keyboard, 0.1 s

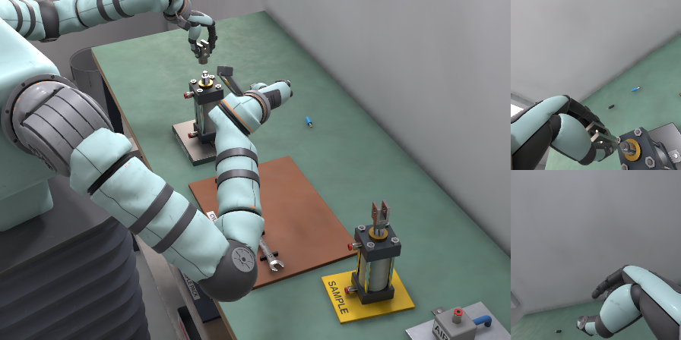R 4 737 1191, -20 35 92, 98 -1 22, 20, tips 13 17 105, 13 62 105, 5 37 62. L -141 808 1465, 0 100 0, -72 0 -70, 19, tips 13 -22 104, 17 -53 105, 4 -54 105. Base. Camera 1066, -2 62 78, 100 3 0

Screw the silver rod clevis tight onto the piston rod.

R> a10 f11 w19 q2 L> f1 q2 x15
